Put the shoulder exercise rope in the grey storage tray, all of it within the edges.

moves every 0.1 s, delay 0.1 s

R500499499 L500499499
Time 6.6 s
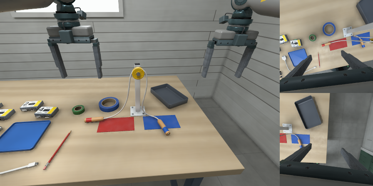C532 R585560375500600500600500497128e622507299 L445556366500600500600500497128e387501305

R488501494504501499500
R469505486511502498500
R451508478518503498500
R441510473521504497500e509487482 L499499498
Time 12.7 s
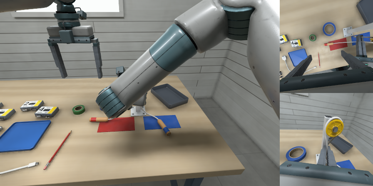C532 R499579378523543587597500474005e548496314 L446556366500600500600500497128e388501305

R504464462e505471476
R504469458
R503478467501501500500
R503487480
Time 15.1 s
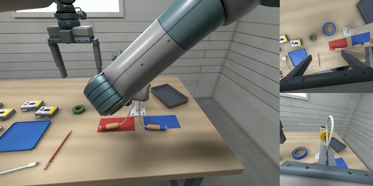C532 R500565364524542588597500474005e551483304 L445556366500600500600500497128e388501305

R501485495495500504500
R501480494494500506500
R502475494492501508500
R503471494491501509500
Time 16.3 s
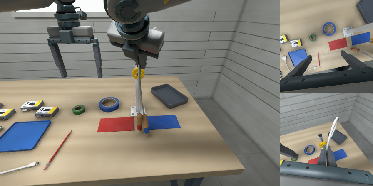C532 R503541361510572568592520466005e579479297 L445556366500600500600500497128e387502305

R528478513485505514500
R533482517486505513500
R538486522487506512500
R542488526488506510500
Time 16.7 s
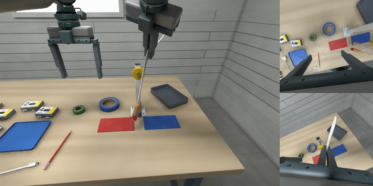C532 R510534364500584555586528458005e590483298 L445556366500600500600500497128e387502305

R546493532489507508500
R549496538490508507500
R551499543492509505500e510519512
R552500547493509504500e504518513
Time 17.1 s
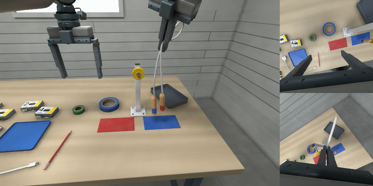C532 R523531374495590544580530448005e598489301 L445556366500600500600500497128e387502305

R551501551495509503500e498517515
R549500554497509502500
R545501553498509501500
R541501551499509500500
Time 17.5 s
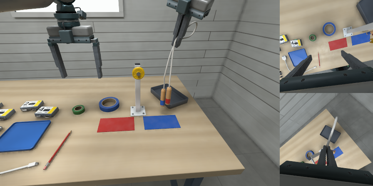C532 R539531389495593538573529439005e599494305 L445555366500600500600500497128e387501305

R535501546500508500500
R530500541501507500500
R525500535501506500500
R521499529501505500500
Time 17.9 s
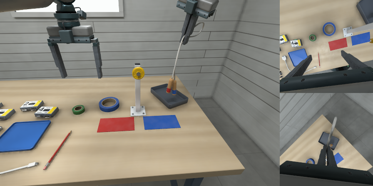C532 R551531404497593536568529432005e593498311 L445556366500600500600500497128e387501305

R516499523501504499500
R512499517
R507499509501502499500
R504499504
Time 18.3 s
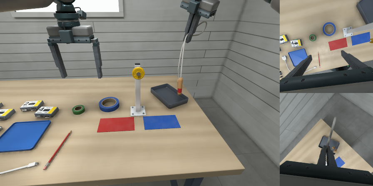C532 R556531413499593537564529429005e587501314 L445556366500600500600500497128e387501305

R502499500
hold
hold
hold
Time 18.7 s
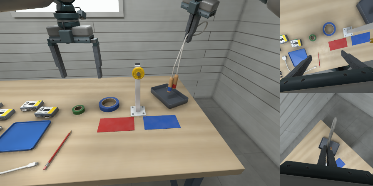C532 R557531414500593537564529429005e586501315 L445555366500600500600500497128e387501305

hold
hold
hold
hold
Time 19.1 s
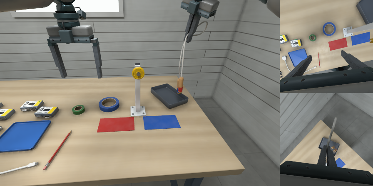C532 R557532414500593537564529429005e586501315 L445556366500600500600500497128e387501305

hold
hold
hold
hold
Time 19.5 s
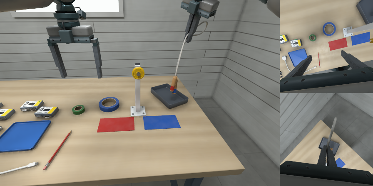C532 R557532414500593537564529429005e586501315 L445556366500600500600500497128e387501305

hold
hold
hold
hold
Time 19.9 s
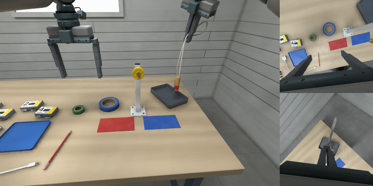C532 R557532414500593537564529429005e586501315 L445556366500600500600500497128e387501305

hold
hold
hold
hold
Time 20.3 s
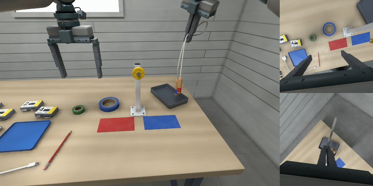C532 R557532414500593537564529429005e586501315 L445556366500600500600500497128e387501305

hold
R499511496497500500500
R498524493493500500500
R497535491490500500500
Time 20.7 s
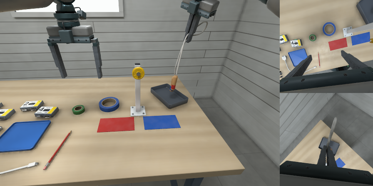C532 R557532414500593537564529429005e586501315 L445556366500600500600500497128e387501305

R497539490489500501500
R496538490489500501500
R494534490490500501500
R491527491492500500500
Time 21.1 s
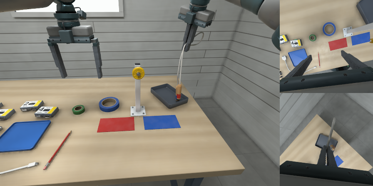C532 R556543412499596527564521426005e586506318 L445556366500600500600500497128e387501305

R488520494
R487515496497500500500
R486513497498501500500
R486513500499503501500
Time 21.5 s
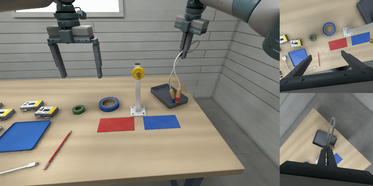C532 R553551410499598520564516425005e584510320 L445556366500600500600500497128e387501305

R484513503500507502500
R484514510502513504500
R483514515504518506500
R483514519505522507500
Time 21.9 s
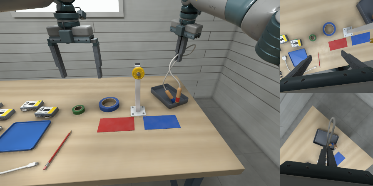C532 R548555411498598519559516421005e581512322 L445556366500600500600500497128e387501305

R483514521506524507500
R483515522506524508500
R482517523506524508500e482512507
R481519523507524509500
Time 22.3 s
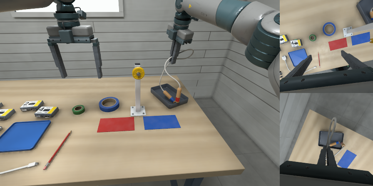C532 R543560418497597525537524410005e577515324 L445556366500600500600500497128e387501305

R481521524507524509500
R480522524507524510500
R481524524507523510500
R482524523507523511500
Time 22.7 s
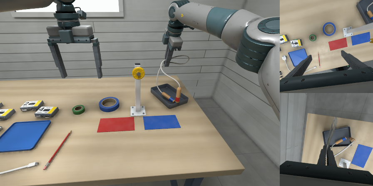C532 R537566426495595532510532406005e573518326 L445556366500600500600500497128e387501305

R483524522506523511500
R490523517504524511500
R499522512502524510500
R506520507501524510500
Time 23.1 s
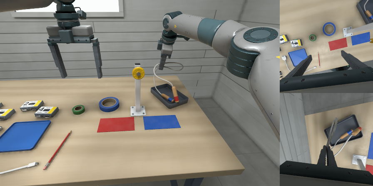C532 R531574433494592539483537409005e570523329 L445556365500600500600500497128e387501304

R510520504500524510500
R511520503499524510500
R511520503499524510500
R511520503499524510500
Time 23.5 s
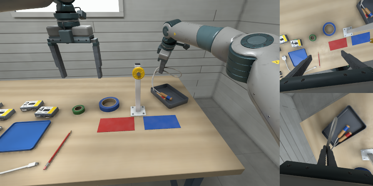C532 R533581435494591541456534417005e572526330 L445556365500600500600500497128e387501304

R512520501498525510500
R514520498497525510500
R517519495496525509500
R520518491495524508500
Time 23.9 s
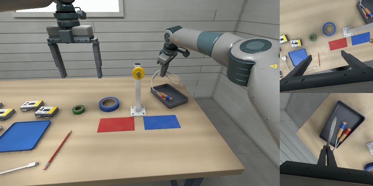C532 R537587436495592540433527431005e573529330 L445556365500600500600500497128e387501304

R523517487494524507500
R524517485493524507500
R524517483492524507500
R524517483491524507500
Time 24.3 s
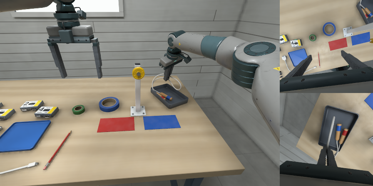C532 R543593434497593536416517449005e577531330 L445556365500600500600500497128e387501304

R523517483491524506500
R519518485492524506500
R515519487492525506500
R508520491493525506500
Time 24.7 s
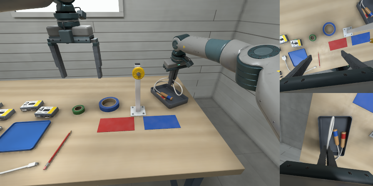C532 R550599429499596528404507472005e581533330 L445556365500600500600500497128e387501304

R503521494493525506500
R498522496494525505500
R495521497495524505500
R496515497497518503500
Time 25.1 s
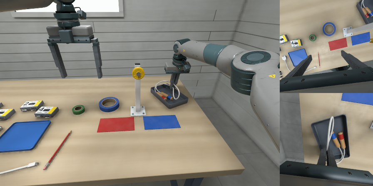C532 R552605427499598520400499498005e578537331 L445556365500600500600500497128e387501304

hold
hold
hold
hold
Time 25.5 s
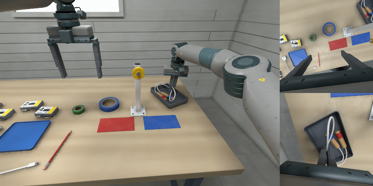C532 R551609427499598518401497513005e575540332 L445556365500600500600500497128e387501304

hold
hold
R504499494499506501500
R509499489498512502500
R513498485497517503500e510494498
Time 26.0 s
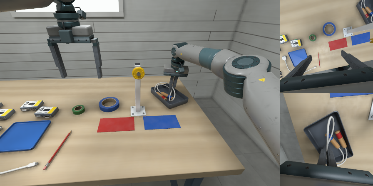C532 R551609426499598517401496516005e575540332 L445556365500600500600500497128e387501304

R514498483496518503500
R511498486497514503500
hold
R503499495499504501500
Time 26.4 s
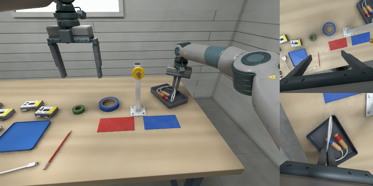C532 R554609423499599514406494533005e580537331 L445555365500600500600500497128e387501304

hold
hold
R500499498
hold
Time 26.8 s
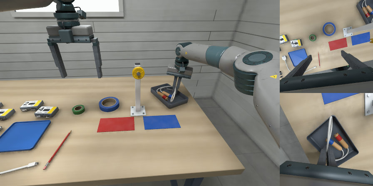C532 R555609422499599514407494535005e581536331 L445555365500600500600500497128e387501304

hold
hold
R499499498
hold
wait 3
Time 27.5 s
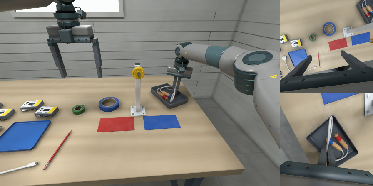C532 R554609422499599514407494535005e581536331 L445555365500600500600500497128e387501304

R501499498500500500510
R501499498500500500509
hold
hold
R499499497500496499506
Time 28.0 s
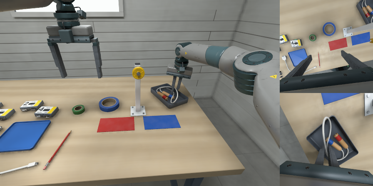C532 R554609422499599514406494535014e581536331 L445555365500600500600500497128e387501304

R496499494498489499500
R493499490497482498510
R491499488496478498500
R490500487496476497506
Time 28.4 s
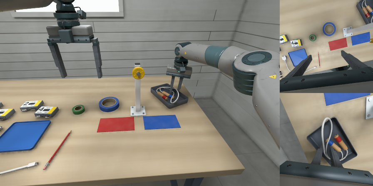C532 R554609421499599512404495527027e580537331 L445555365500600500600500497128e387501304

R490500487495476497500
R491499487495476497513
R491498487495476497500
R493494489496480498540
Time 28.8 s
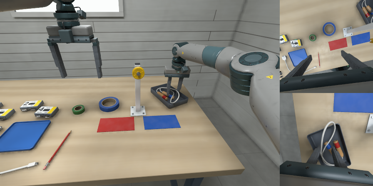C532 R550609418499600507400499502046e578537331 L445555365500600500600500497128e387501304

R496488492498486499500
R498473497501489499530
R498455501504486499500
R498439504507483499519
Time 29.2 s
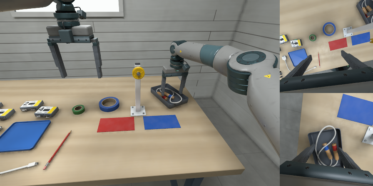C532 R549606415500600504401501484106e577536331 L445555365500600500600500497128e387501304

R497430505508480499500
R497438504508482499500
R498459502
hold
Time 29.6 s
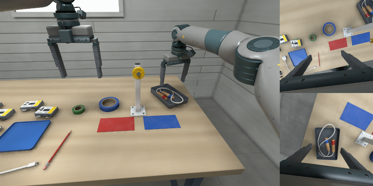C532 R548587417500599512406504465125e577526329 L445555365500600500600500497128e387501304

hold
hold
hold
R501498498
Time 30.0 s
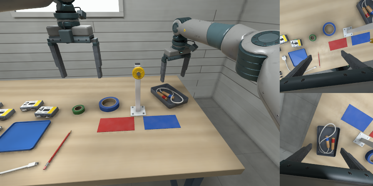C532 R547583418500599514408505461125e577524328 L445555366500600500600500497128e387501304

R502500496500495500492
R503503492499488499500
R504507488499481499492
R505508486499477498500
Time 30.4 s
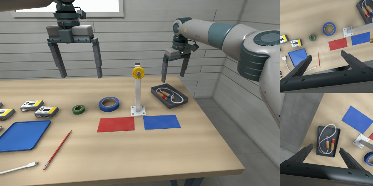C532 R548583417499599513411505455108e578524328 L445555365500600500600500497128e387501304

R505509485499475499491
R505509485498475498500
R504509484498475499492
R505509484498475498500
